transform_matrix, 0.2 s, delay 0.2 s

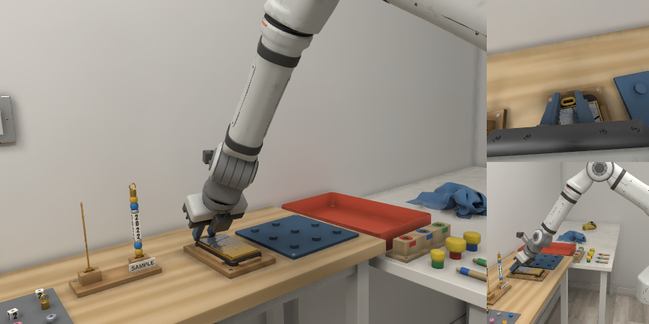R 715 293 37, 67 17 -72, 25 -97 0, 23. Camera -109 401 320, 96 -23 -17, -24 -97 -5
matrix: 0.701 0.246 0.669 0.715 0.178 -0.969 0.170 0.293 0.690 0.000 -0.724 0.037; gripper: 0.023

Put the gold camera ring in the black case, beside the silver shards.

matrix: 0.715 0.248 0.654 0.714 0.184 -0.969 0.167 0.292 0.675 0.001 -0.738 0.020; gripper: 0.014
